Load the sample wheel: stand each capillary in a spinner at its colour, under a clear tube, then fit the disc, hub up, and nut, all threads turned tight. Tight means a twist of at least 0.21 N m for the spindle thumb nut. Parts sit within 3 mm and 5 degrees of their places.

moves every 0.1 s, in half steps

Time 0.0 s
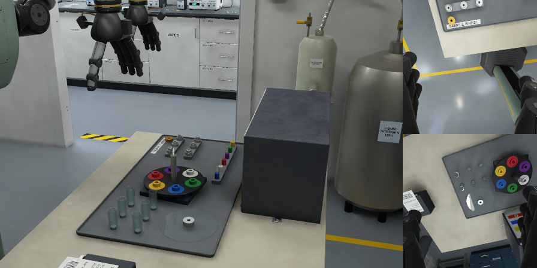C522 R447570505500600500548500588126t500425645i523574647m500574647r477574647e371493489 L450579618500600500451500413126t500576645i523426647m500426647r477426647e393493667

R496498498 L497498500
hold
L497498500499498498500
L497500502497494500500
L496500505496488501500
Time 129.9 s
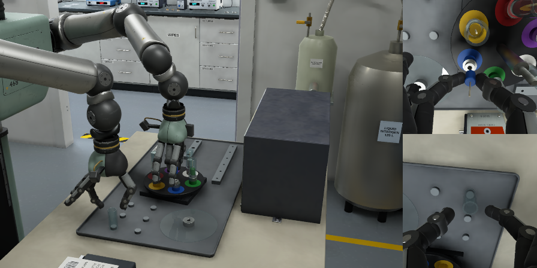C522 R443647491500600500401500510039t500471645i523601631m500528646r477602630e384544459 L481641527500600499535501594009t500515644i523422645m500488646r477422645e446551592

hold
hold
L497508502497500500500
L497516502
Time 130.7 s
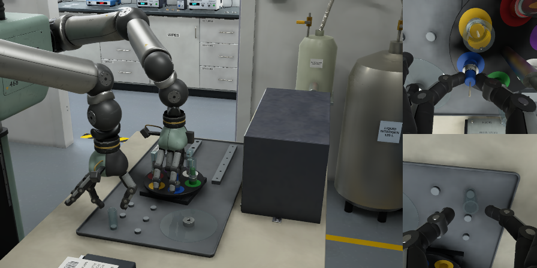C522 R443647491500600500401500510039t500471645i523601631m500528646r477602630e384544459 L481646527500600497535503594009t500515644i523422645m500488646r477422645e447554593

L497504502
hold
L498500504
hold
R497500502t500501500i500501499m500499500 Lt500494498m500510496
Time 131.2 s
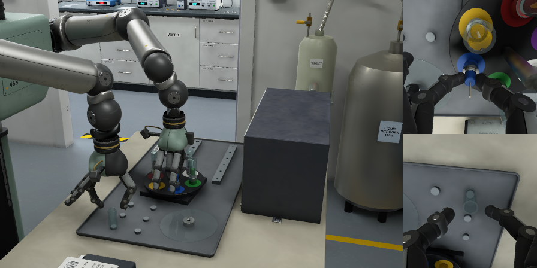C522 R443647491500600500401500510039t500471645i523601631m500528646r477602630e384544459 L481646527500600497535503594009t500515644i523422645m500488646r477422645e447555593

R497508502t500505500m500495500 L498500504500502500500t500498500m500504499
R498518504t500508500m500492500 L498500504500504500500t500501500m500499500
R500524503t500508500i500502498
R500522503t500504499i500501499m500495499r500499501 Lt500501500
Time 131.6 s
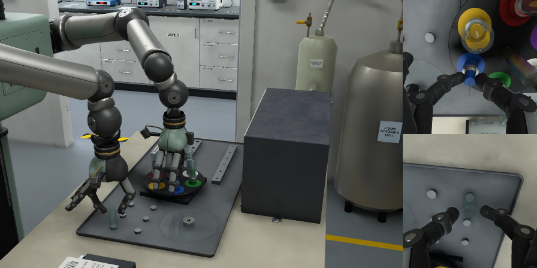C522 R443651491500600500401500510025t500478645i523600631m500521646r477602630e385546459 L481646527500600497537502593012t500516644i523422645m500486646r477422645e447555593

R498514501t500501500i500502498m500499500r500501500e509504505 Lt500501500m500499500
R498506501t500503500m500497500 L497496502t500504500i500498499m500497500r500498499
Rt500501500m500499500 L498492504t500509500i500491495m500491500r500491495
Rt500505499i500501499m500493498r500498501 L498484504t500511500i500486493m500489500r500486492
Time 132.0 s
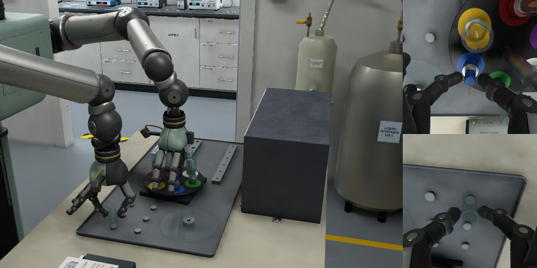C522 R443653491500600500401500510022t500479645i523599632m500519646r477602630e386546459 L481646527500600497537502593023t500521644i523418642m500481646r477418643e447554593

Rt500499500i500503497m500500501r500501499 L498464504t500512500i500482489m500488500r500486492
R498494504t500503499i500503498m500495499r500501499 L497442502t500510500i500486491m500490500r500487492
R498478504t500507498i500500499m500490497r500499500 L498424504500502500500i500490492r500489492e481452495
R501462504t500509497i500496503m500486494r500495504 L497414512i500494495r500492494e479440499
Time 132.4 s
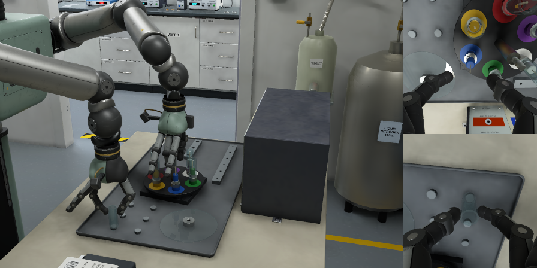C522 R443650491500600500401500510019t500480644i523599632m500517646r477598634e385545459 L481632527500600497538502593044t500532644i523401632m500470646r477401633e446547594

R510448513500496500500i500494505m500488495r500493505 L494424535i500496497r500496496e494446525
R524438527500494500500t500509497i500494505m500487495r500495504 L494444560500502500500e507446555
R541438544500490500500i500493505r500497502 L493472586i500499499r500498498e518454579
R554444557498488501500i500493505 L491494600e524472593
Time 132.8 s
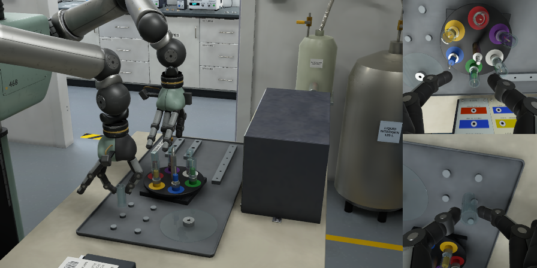C522 R450637497500600500400500504018t500481644i523592638m500516646r477589640e387539464 L480622541501600497539502592046t500533644i523398630m500469646r477398629e447534607

R562450561498488501500i500493504r500499500 L489510607501502502500
R562456561500488500500i500494503r500498501 L488518603i500497497
R562460561500488500500i500496502r500496502 L486522599i500497498
R560464562500488500500i500495503r500495503 L487526598
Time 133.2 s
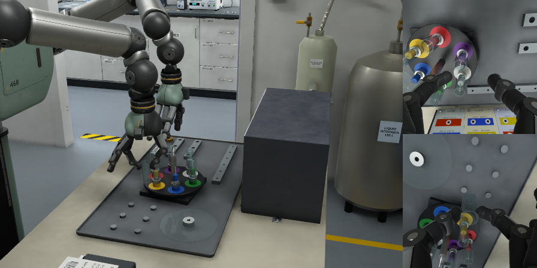C522 R465628511499600500400499495018t500481644i523585642m500516646r477587641e399534479 L478627563500600498540502592046t500533644i523399631m500469646r477398629e452533630

R562470564502488499500i500494503r500495503 L489530597501502502500e506508584
R562474564500486497500 L488532595e505518582
R556482556499486498500 L488534595500502500500
R545490546500488500500 L489536594500502500500
